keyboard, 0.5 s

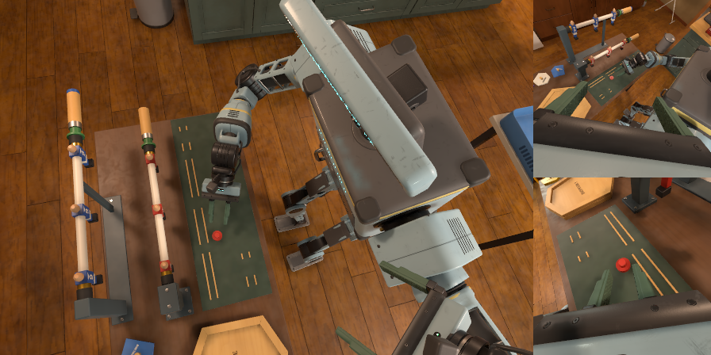R -58 1017 256, -8 65 -76, -99 0 11, 34. L 200 519 9, -56 66 51, 62 -8 78, 110. Base. Camera 1075, 8 93 37, 100 -9 0

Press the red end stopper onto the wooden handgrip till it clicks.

R> a4 f26 s32
